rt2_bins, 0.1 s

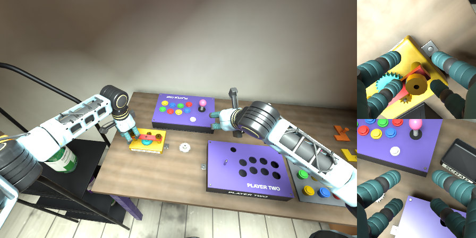R 492 -209 218, 65 4 -75, 6 -100 0, 33, tips 19 -25 131, 19 24 131, -19 24 131, -19 -24 131. L 555 149 82, 0 0 -100, 81 59 0, 32, tips 18 24 131, 19 -24 131, -19 -24 131, -19 24 131. Base. Head -7 50. Camera 130 -10 681, 63 -8 -77, -12 -99 0

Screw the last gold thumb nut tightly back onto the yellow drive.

0 128 128 128 128 128 128 180 128 128 128 128 128 128 128 128 128 128 128 128 127 125 128 128 128 172 182 128 128 128 128 128 128 128 128 128 128 128 128 128 128 128 128 128
